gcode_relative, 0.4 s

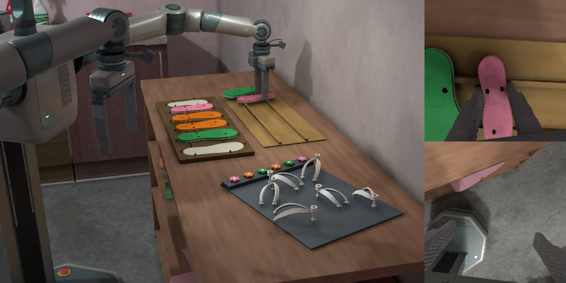R 474 -291 250, 0 0 -100, 0 -100 0, 128. L 564 736 31, 0 0 -100, 68 -73 0, 39. Base. Camera 1076 -1412 753, -29 88 -38, 95 31 -3

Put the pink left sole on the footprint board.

T2 G91 G1 X-9.2 Y-3.3 Z31.2 A-0.3 B-0.3 C3.5 S35.2
